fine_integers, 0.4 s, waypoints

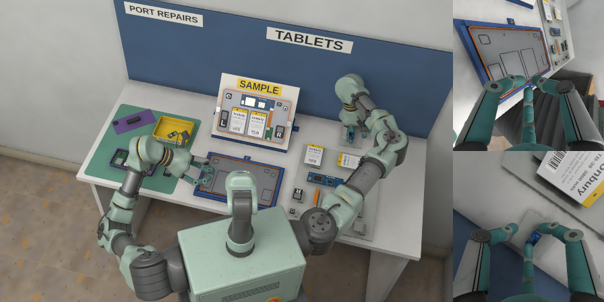R 488 -588 33, -13 -24 -96, 49 83 -27, 40, tips 0 -28 147, 25 14 146, -24 14 146. L 432 -26 98, -17 -78 -60, -13 -59 80, 14, tips 0 15 147, 13 -7 146, -13 -8 147. Base. Camera -535 202 1499, 58 -18 -79, -28 -96 0
48764,-58799,3350,-8006,-29434,4100,4037,0,-2820,14664,2464,1428,14638,-2433,1361,14643,43196,-2642,9769,22063,-2350,-1185,1384,0,1478,14692,1271,-719,14636,-1312,-801,14686,0,0,0

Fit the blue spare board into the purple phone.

48131,-58474,3361,-7997,-29418,4104,4131,0,-2845,14671,2502,1469,14625,-2500,1420,14650,43203,-2676,9757,22058,-2349,-1183,1363,0,1474,14689,1288,-716,14633,-1286,-773,14671,2,-9,0
